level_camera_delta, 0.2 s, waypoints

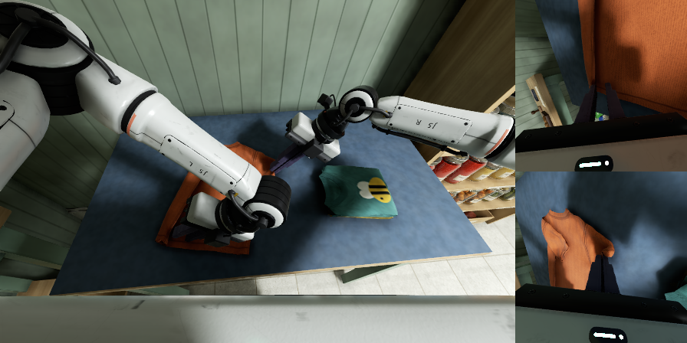R 51 450 337, -55 83 4, 82 55 -17, 2. L -166 448 147, -70 71 5, 71 71 -5, 20. Base. Head 0 54. Camera 481, 0 81 58, 100 0 0

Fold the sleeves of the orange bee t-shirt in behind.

R501501500500500500498 L514498500500500499500
